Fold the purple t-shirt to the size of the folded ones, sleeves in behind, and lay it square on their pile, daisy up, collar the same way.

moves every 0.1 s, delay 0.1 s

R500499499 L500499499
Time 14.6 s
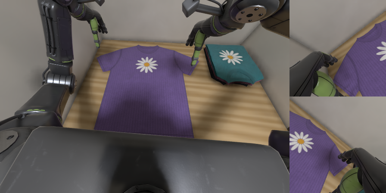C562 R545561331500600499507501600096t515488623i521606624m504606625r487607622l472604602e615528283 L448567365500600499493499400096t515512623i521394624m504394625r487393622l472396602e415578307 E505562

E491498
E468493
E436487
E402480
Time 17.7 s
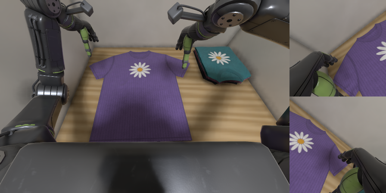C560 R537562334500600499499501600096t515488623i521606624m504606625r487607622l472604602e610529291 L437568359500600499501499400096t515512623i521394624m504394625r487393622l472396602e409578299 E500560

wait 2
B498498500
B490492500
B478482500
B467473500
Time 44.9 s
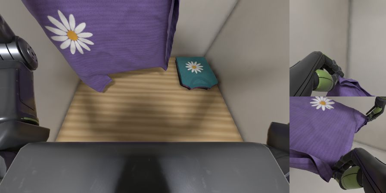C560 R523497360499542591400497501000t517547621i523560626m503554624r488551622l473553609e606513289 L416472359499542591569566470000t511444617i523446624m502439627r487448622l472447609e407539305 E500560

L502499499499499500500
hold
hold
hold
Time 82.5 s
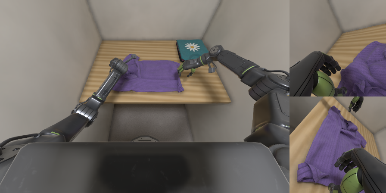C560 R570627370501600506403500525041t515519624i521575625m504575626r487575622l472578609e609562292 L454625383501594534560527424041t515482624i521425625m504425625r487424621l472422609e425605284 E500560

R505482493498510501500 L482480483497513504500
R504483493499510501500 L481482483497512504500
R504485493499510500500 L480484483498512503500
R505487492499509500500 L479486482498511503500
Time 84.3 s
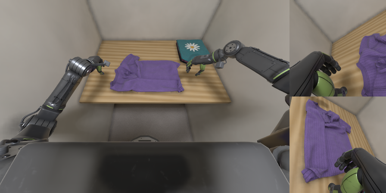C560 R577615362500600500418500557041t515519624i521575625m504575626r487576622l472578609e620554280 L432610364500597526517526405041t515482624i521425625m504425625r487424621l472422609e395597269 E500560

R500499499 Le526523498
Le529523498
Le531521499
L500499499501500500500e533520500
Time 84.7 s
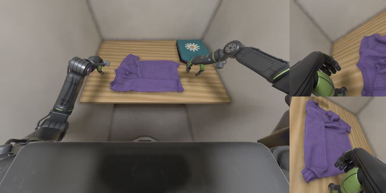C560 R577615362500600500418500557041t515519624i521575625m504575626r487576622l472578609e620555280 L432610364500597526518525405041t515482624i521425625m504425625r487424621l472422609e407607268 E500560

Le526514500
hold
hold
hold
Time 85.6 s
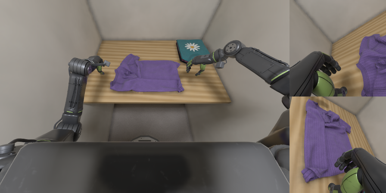C560 R577615362500600500418500557041t515519624i521575625m504575626r487576622l472578609e620558280 L432610364500596526518526405041t515482624i521425625m504425625r487424621l472422609e414611268 E500560

Re495520499
R499499498e494520499
Re493520500
Re491522501
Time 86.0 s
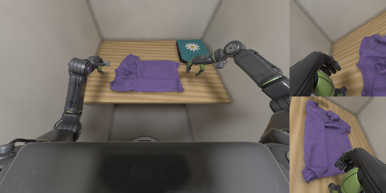C560 R577615362500600500418500557041t515519624i521575625m504575626r487576622l472578609e618567279 L432610364500596526518526405041t515482624i521425625m504425625r487424621l472422609e414611268 E500560

Re490522501
R500499499e489521502
Re487521503 L499499499
Re485522503
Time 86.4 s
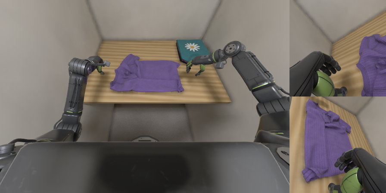C560 R577615362500600500418500557041t515519624i521575625m504575626r487576622l472578609e613578279 L432610364500596526518526405041t515482624i521425625m504425625r487424621l472422609e414611268 E500560

R499499499e483522504
Re481522505
Re480520506
R499499498e478519507
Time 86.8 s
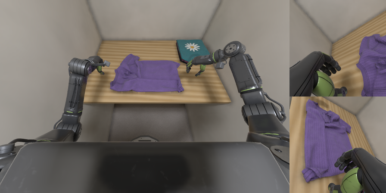C560 R577615362500600501418500557041t515519624i521575625m504575626r487576622l472578609e606588280 L432610364500596526518526405041t515482624i521425625m504425625r487424621l472422609e414611268 E500560

Re476519507
R499500499499501500500e482512507
R499499499e492504504
R499498499500500499500
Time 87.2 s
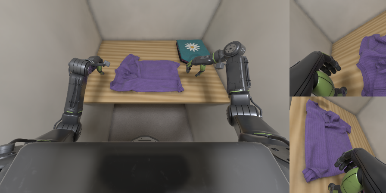C560 R577615362500600500418500557041t515519624i521575625m504575626r487576622l472578609e599593282 L432610364500596526518526405041t515482624i521425625m504425625r487424621l472422609e414611268 E500560

hold
hold
hold
B505498500
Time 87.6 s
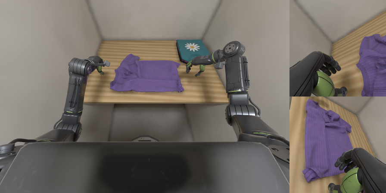C560 R577615362500600500418500557041t515519624i521575625m504575626r487576622l472578609e599593282 L432610364500596526518526405041t515482624i521425625m504425625r487424621l472422609e414611268 E500560

B514495500
R501500501 B526491500
B536487500
B544484500
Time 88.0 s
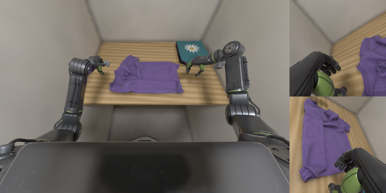C560 R577614363501600501418500557041t515519624i521575625m504575626r487576622l472578609e600593287 L432610365500596527518526405041t515482624i521425625m504425625r487424621l472422609e415611273 E500560

B548483500
B549482501
B547483501
L499497496500500500500 B542485500
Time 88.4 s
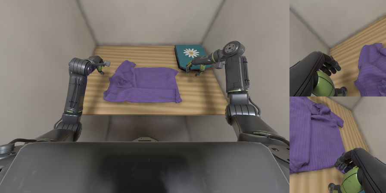C560 R577615362500600500418501557041t515519624i521575625m504575626r487576622l472578609e599593284 L432610364500597526518526405041t515482624i521425625m504425625r487424621l472422609e414611270 E500560

B535488500
B525491500
B514495500
L498499496
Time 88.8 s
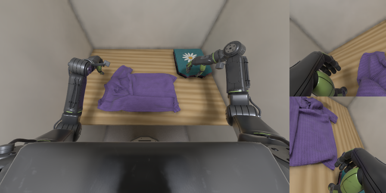C560 R577615361500600500418500557041t515519624i521575625m504575626r487576622l472578609e599593280 L432610363500597526518525405041t515482624i521425625m504425625r487424621l472422609e413611266 E500560

hold
hold
hold
hold
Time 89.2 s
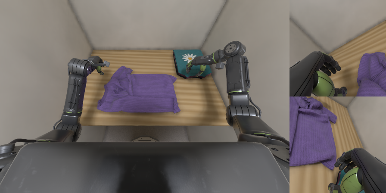C560 R577614362501600500418500557041t515519624i521575625m504575626r487576622l472578609e599593282 L432610364500596526518526405041t515482624i521425625m504425625r487424621l472422609e414611268 E500560

hold
hold
hold
hold
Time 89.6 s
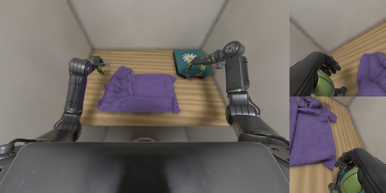C560 R577615362500600500418500557041t515519624i521575625m504575626r487576622l472578609e599593281 L432610364500597526518525405041t515482624i521425625m504425625r487424621l472422609e413611268 E500560

hold
R497501495500499500500 L499502498
R495503491500498500500 L498505497499500500500
R493505485500497500500 L497508494498500500500
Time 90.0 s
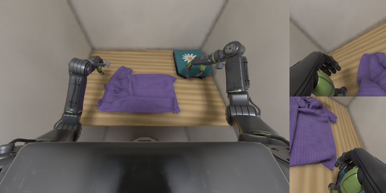C560 R576615361500600500417500556041t515519624i521575625m504575626r487576622l472578609e599594280 L432611363500597526518525405041t515482624i521425625m504425625r487424621l472422609e413611267 E500560

R491507480500496500500 L497510492497500500500
R489510476500495500500 L496513491496500500500
R487511474500495500500 L496516490496500500500
R486511473500495500500 L496516490496500500500
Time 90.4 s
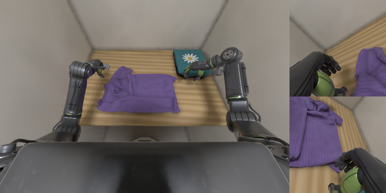C560 R573619354501600500414500552041t515519624i521575625m504575626r487576622l472578609e600598275 L431615361500598521518521404041t515482624i521425625m504425625r487424621l472422609e413612265 E500560

R486512473500495500500 L495516490496500500500
R487512473500494500500 L495516491496500500500
R487512473500494500500t500499500m500501500r500501500 L495517490496500500500i500499500r500499500l500499500
R486511473500494500500 L496517490496500500500
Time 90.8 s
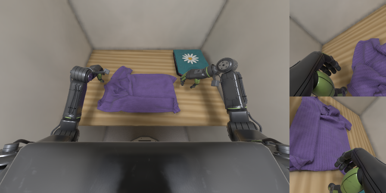C560 R567624342501600500410500545041t515519624i521575625m504575626r487576622l472578609e601602266 L429623357500599515518515403041t515482624i521425625m504425625r487424621l472422609e412613261 E500560

R486511473500494500500 L496516490496500500500
R487511473499495500500 L496516490496500500500
R487512473499495500500i500501500l501501500 L495516490496500500500t500501500m500499500
R487512473500494501500 L495517490495500500500
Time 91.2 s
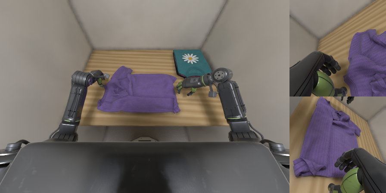C560 R560630329501600500407501536043t515518624i521575625m504576626r487576622l472578609e602606254 L427632352500600508518508402042t515482624i521424625m504425625r487423621l472422609e411614256 E500560

R487511474500494501500l500501500e497507480 L496516491496500500500
R488510476500495500500e496506482 L496514491496500500500
R490509479500496500500e498504485 L496512492497500500500
R492507483500497500500 L497509494498500500500
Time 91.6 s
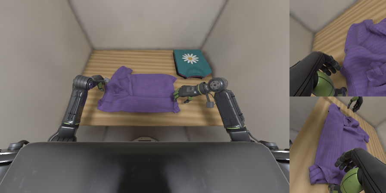C560 R555635319500600501404500528043t515518624i521576625m504576626r487576622l472579609e601609246 L425639348500600502517502402043t514482624i521424625m504424625r487423621l472422609e410615253 E500560

R494505488500498500500 L498506496498500500500
L499502498
R499500498
hold
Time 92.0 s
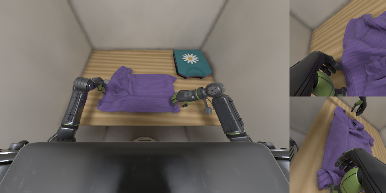C560 R553637315500600501403500526043t515518624i521576625m504576626r487576622l472579609e601609244 L424641347500600500517500402043t514482624i521424625m504424625r487423621l472422609e410614252 E500560

hold
hold
L500499498
hold
R501500500
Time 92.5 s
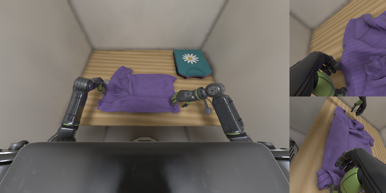C560 R553637315500600501403500526043t515518624i521576625m504576626r487576622l472579609e601609244 L425641347500600500517500402043t514482624i521424625m504424625r487423621l472422609e410615252 E500560

hold
hold
hold
R500499498500498500500t500499500i500501500m500501500r500501500l500501500 L500501500
R499499496500497500500t500497500i500503500m500503500r500503500l500503500 L501502500
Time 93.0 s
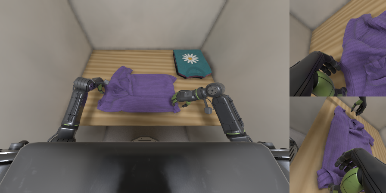C560 R553638315500600500403500525043t515518624i521576625m504576626r487577622l472579609e601609244 L424642347500600500517500402043t514482624i521424625m504424625r487423621l472422609e410615252 E500560

R498500495500496500500 L502504500
R498501494500495500500t500495500i500504500m500504500r500505500l500504500 L502506500
R499503493500493500500 L503509500
R499504493500492500500t500496500i500504500m500504500r500504500l500503500 L503510501
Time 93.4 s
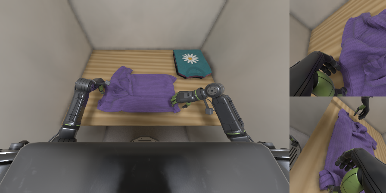C560 R553638312500600501401500517052t515513624i521580625m504581626r487582622l472583609e602609244 L425645347500600500517500402043t514482624i521424625m504424625r487423621l472422609e411615252 E500560

R499505495500494500500 L502510500
R499506497500496500500 L501510499
R499508497500497500500 L500510499
R499509498 L500510499
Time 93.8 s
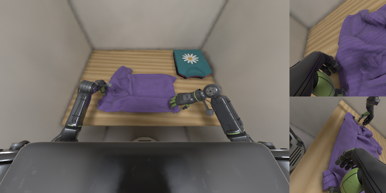C560 R552642311500600500400500510057t515511624i521583625m504583626r487584622l472585609e602608244 L426649347500600500517500402043t514482624i521424625m504424625r487423621l472422609e412616251 E500560

R499510498500499500500 L500510499
R500510498 L500509499
R500509499 L500507499
R500507499 L500506500
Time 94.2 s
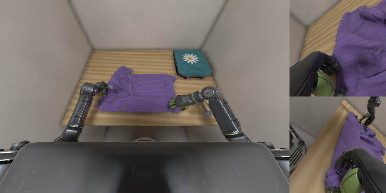C560 R552646311500600500400500509057t515511624i521583625m504583626r487584622l472585609e601609243 L426654347500600500517500402043t514482624i521424625m504424625r487423621l472422609e413617250 E500560

R500505499 L500504500
R500504499500499500500 L500502499
Lt501500500
hold
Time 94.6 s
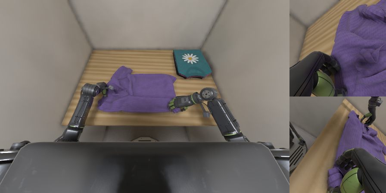C560 R552648311500600500400500508057t515511624i521583625m504583626r487584622l472585609e601609243 L426655348500600500517500402043t515483624i521425625m504424625r487423621l472422609e413617250 E500560

R499499500
hold
Li500499500
hold
Rt500505500i500498500m500499500r500498500l500498500 L500502499t501494500i500502500m500501500r500506500l500506500
Rt501511499i499495500m500497499 Lt502482497i500509499m500504499
Rt501506500i499497500m500498500r500495500l500496500 Lt503468491i500516497m500509498
Rt501519497i500489499m500493499 Lt504460483i499523494m500513497r500504500l500503500
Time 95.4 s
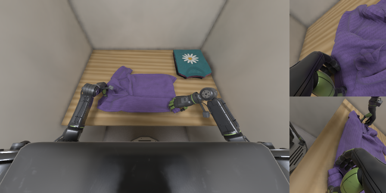C560 R552648311500600500400500508048t515518624i521580625m504581625r487582622l472583609e600609243 L426655348500600500517500402028t516471623i521429625m504427624r487429621l472427609e413617250 E500560

Rt500502500i500498500m500499500r500495500l500496500 Lt503474488m500511498r500505500l500505500
Rt501513498i500492499m500495499r500494500l500494500 Lt501492497i500510497m500507499r500507500l500507500
Rt499493502i500499501m500496501r500496500l500496500 Lt500499502i500508499m500503501r500506500l501507500
Rt500503500i500497500m500498500r500495500l500495500 Lt499504503i500506500m500501501r500505500l501505500
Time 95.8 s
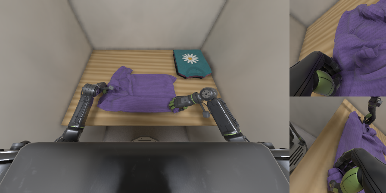C560 R552648311500600500400500508031t516529623i521573625m504577625r487575622l472577609e601609243 L426655348500600500517500402000t517451617i521439623m504438623r487435621l472433609e413617250 E500560

Rt500512497i500492499m500496499r500495500l500495500 L500501499t499505504i500505500m500501501r500504500l500504500
Rt502524492i500487497m500493498r500495500 Lt499506503i500503499r500504500l500504500
Rt502522492i500487497m500492499l501497500 Lt500503502i500503500m500502501r500504500
Rt502516494i500490497m500493499r500496500l501496500 Lt500500501m500502500l500503500
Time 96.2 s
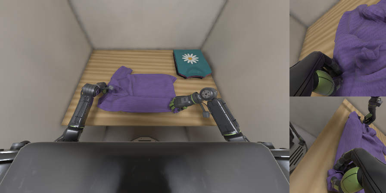C560 R552648311500600500400500508008t517543619i521562623m504570624r487569622l472572609e600609243 L426655348500600500517500402002t516457621i521442624m504439624r487441622l472439609e413617250 E500560

Rt500505499i500495499r500496500l500495500 Lt500496499i500504500m500502500
Rt500500502m500497500r500495500l500495500 Lt502482492i500512496m500506498r500502500l500502500
Rt499495504i500499501m500499501r500496500l500496500 Lt505469481i499520491m501511496r500502500l500502500
Rt499492504i500500501r500496500l500497500 Lt505468480i499521490r500502500l500502500
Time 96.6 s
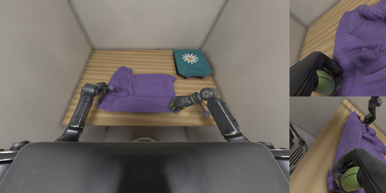C560 R552648311500600500400500508000t517550618i521559623m504564623r487564622l472566609e601609243 L426655348500600500517500402000t516457621i521443624m504442624r487443622l472442609e413617250 E500560

Rt499492504l500498500 Lt505467480m501509496r500502500l500502500
Rt500492503i500502501r500499500 Li499522490m500509496r500502500l500502500
Rt499488503i500503501m500497501r500501500l500501500 Lt506467480i501523490r500502500l500502500
Rt500497501i500502501m500501501r500498500l500498500 Lt506467479m500510496r500502500
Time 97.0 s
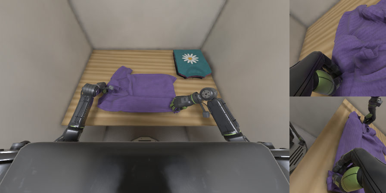C560 R552648311500600500400500508007t516540622i521560624m504564624r487561622l472564609e600609243 L426655348500600500517500402000t516456621i521442625m504444624r487446622l472444609e413617250 E500560

Rt500506499i500498500m500499500 Lt505466479i498524489l500501500
Rt501511497i500495499 Li497525489m501510496l500501500
Rt501513496i499493498m500497499l500499500 Lr500501500l500501500
Rt503522489i499488495m500493497r500499500l500498500 Lm501510495l500502500
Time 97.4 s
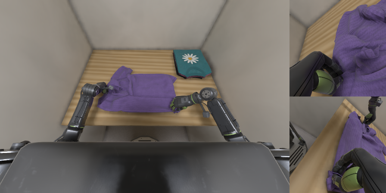C560 R552648311500600500400500508001t516544621i521558624m504563625r487560622l472562609e600609243 L426655348500600501517501402000t517456622i522442625m504445624r487448622l472446609e413617250 E500560

Rt505531481i499481492m501490496 Lt504465478i497526488m500511495r500502500
Ri499481491r500498500
Rt505523485m500492497l500499500
Rt505523485i500480491r500498500l500498500 Lt504464478r500501500l500501500
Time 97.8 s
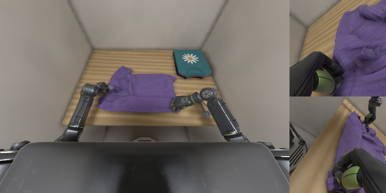C560 R552648311500600500400500508000t515554617i518558624m504560623r487558622l472560609e600609243 L426655348500600501517501402000t517456622i522442626m504446624r487449622l472447609e413617250 E500560

Lt504464477i498527487
Rm502492497 Lm501510495
Ri504478490m502491497r500499500
Rt507523484 Li499528487
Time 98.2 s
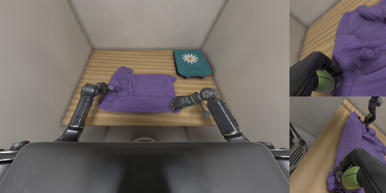C560 R552648311500600500400500508000t513554617i516559624m503559623r487557622l472558609e600609243 L426655348500600501517501402000t517454622i520441626m504448624r487450622l472448609e413617250 E500560

Ri503477490r500499500
Rt506524484i500478490r500499500l500499500
Rm501490496 Lm501509495
Ri500478490r500499500
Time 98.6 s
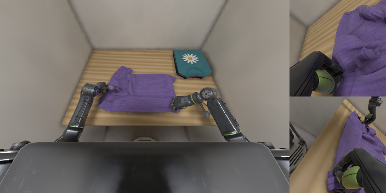C560 R552648311500600500400500508000t514554618i522557624m504559624r487556622l472557609e600609243 L426655348500600501517501402000t518454622i521442626m504448624r487450622l472448609e413617250 E500560

Rr500499500l500499500
Rm501489495
hold
Ri499479490
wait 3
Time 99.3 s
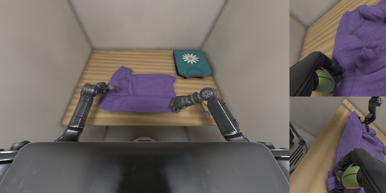C560 R552648311500600500400500508000t514555617i521556624m504559624r487555622l472556609e600609243 L426655348500600501517501402000t518454622i521441626m505448624r487450622l472448609e413617250 E500560

hold
R500499500 L499502498
R502498500 L498500498
R504496500 L496497498
R505495499 L495494497
R507494499 L493492497
R509494499 L492491496
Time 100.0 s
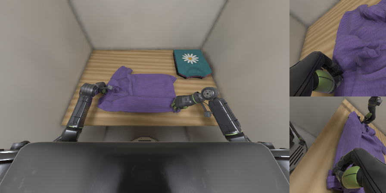C560 R554647311500600500400500508000t514555617i521556624m504559624r487555622l472556609e602608243 L425653347500600500517500402000t518454622i521441626m505448624r487450622l472448609e412616249 E500560

R510496498 L491492496
R510498498 L490495496
R510499498e501499497 L489498495
R510499498 L488499495
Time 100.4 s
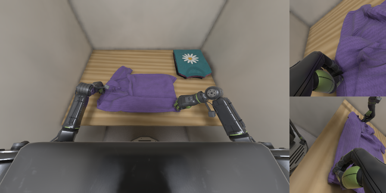C560 R559646311500600500400500508000t514555617i521556624m504559624r487555622l472556609e604607242 L420651346500600500517500402000t518454622i521441626m505448624r487450622l472448609e409615248 E500560

R509500498 L488499495
R509500498 L489499495
R508501498 L489499494
R507501498 L489499494
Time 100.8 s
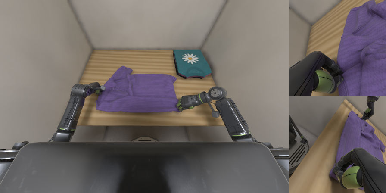C560 R563646310500600500400500508000t514555617i521556624m504559624r487555622l472556609e605606240 L416651344500600500517500402000t518454622i521441626m505448624r487450622l472448609e406614245 E500560

R507501498 L489499495
R507501498 L489499495
R506502499 L490499495
R505502499 L491499496
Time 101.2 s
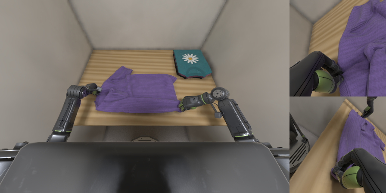C560 R566647310500600500400500508000t514555617i521556624m504559624r487555622l472556609e606605239 L411651342500600500517500402000t518454622i521441626m505448624r487450622l472448609e403612243 E500560

R504501498 L493499497
R503501498 L495500497
hold
hold
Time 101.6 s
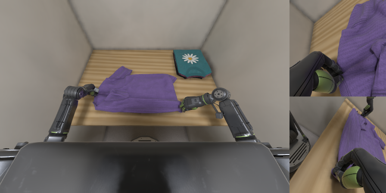C560 R567648310500600500400500508000t514555617i521556624m504559624r487555622l472556609e606605239 L408651341500600500517500402000t518454622i521441626m505448624r487450622l472448609e402612242 E500560

hold
hold
hold
L501499500
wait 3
R500500500 L500500499
R501502500 L500501499
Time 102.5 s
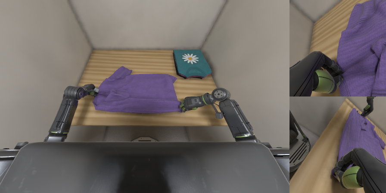C560 R567648310500600500400500508000t514555617i521556624m504559624r487555622l472556609e606605239 L408651341500600500517500402000t518454622i521441626m505448624r487450622l472448609e403612242 E500560

R501504500 L500502498
R501505500 L500503498
R501505501 L500503498
R501505501 L500503499
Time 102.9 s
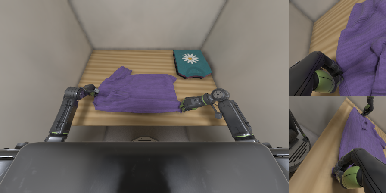C560 R567650310500600500400500508000t514555617i521556624m504559624r487555622l472556609e606606239 L409653340500600500517500402000t518454622i521441626m505448624r487450622l472448609e403612242 E500560

R501504500 L500503499
R501502500t506523485 Lt503466478
Rt505513492i499485493m501492497r500501500l500502500 Lt501476487i498521491m499505497r500497500l500497500
Rt502493502i500497498m500498499r500505500l500506500 L500499499t498497498i499508496m499497500r500492500l500493500
